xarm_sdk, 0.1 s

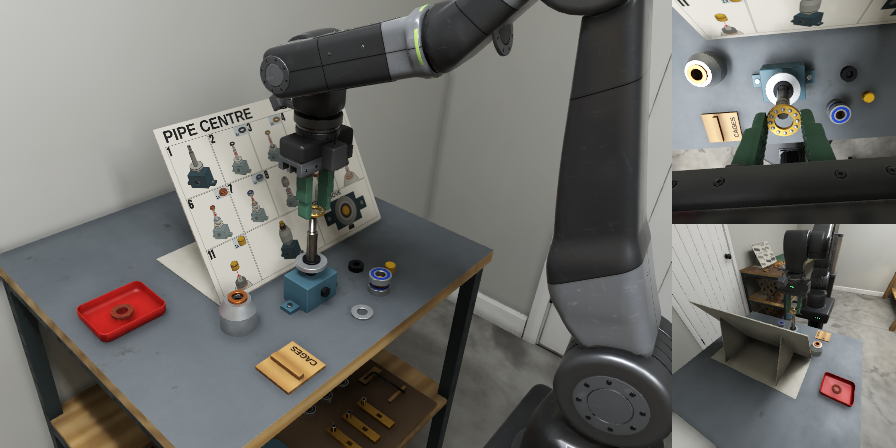R 527 4 178, 0 0 -100, 1 -100 0, 32. Base. Camera 12 556 598, 56 -65 -51, -74 -67 5
arm.set_servo_cartesian([527.4, 3.6, 178.2, -180.0, -0.3, 0.5])
arm.set_gripper_position(246)
base.move(0.0, 0.0, 0.0)

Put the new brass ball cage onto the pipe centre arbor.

arm.set_servo_cartesian([527.5, 4.5, 170.7, -180.1, -0.2, 0.5])
arm.set_gripper_position(171)
base.move(-0.1, -0.2, 0.0)
